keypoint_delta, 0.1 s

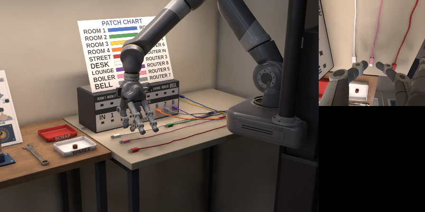R -117 533 1485, -6 100 -5, 63 0 -78, 21, tips 0 -23 176, 30 125 157, 0 21 178, -30 125 157. Base. Camera 604, 0 29 96, 100 0 0

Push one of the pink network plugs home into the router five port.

R491508487499500496505500502t500499500i500499501m500500500r500500500 B500500500
